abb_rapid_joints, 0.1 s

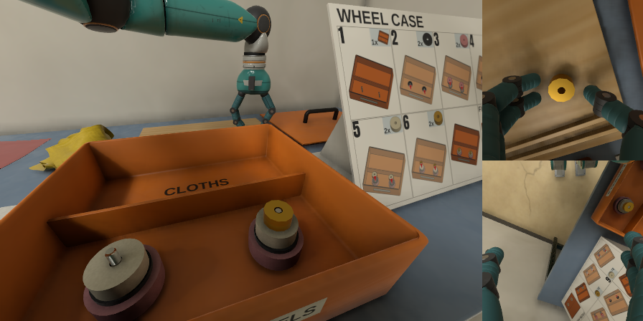R joints 111 52 -49 114 123 -110 7, 293 -83 343, 0 0 -100, 0 100 0, 126, tips 0 -75 146, 12 74 147, -12 74 147. L joints 70 61 -57 64 -97 87 -39, 556 402 30, 0 0 -100, 56 -83 0, 46, tips 0 32 145, 12 -32 146, -12 -31 146. Torso joints 481. Base. Head 45 30. Camera 172 64 201, 61 61 -50, 71 -71 0
T_ROB_R: MoveAbsJ [110.8,51.8,-48.6,114.5,123.2,-109.9,7.5], vmax, fine, tool0;
T_ROB_R: g_MoveTo 126.1;
T_ROB_R: Set_thumb [0.0,-74.9,145.6];
T_ROB_R: Set_index [11.5,73.6,146.7];
T_ROB_R: Set_middle [-11.5,73.6,146.7];
T_ROB_L: MoveAbsJ [69.5,61.2,-56.7,64.3,-97.3,87.2,-39.5], vmax, fine, tool0;
T_ROB_L: g_MoveTo 46.0;
T_ROB_L: Set_thumb [0.0,31.6,145.1];
T_ROB_L: Set_index [11.5,-31.5,146.4];
T_ROB_L: Set_middle [-11.5,-31.4,146.3];
Set_torso [481.0];
Set_base [0.0,0.0,0.0];
Set_head [45.0,30.0];

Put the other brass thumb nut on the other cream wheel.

T_ROB_L: MoveAbsJ [69.4,61.1,-56.8,64.3,-97.3,86.9,-39.4], vmax, fine, tool0;
T_ROB_L: g_MoveTo 44.7;
T_ROB_L: Set_thumb [0.0,30.2,145.1];
T_ROB_L: Set_index [11.5,-29.4,146.4];
T_ROB_L: Set_middle [-11.5,-29.3,146.3];
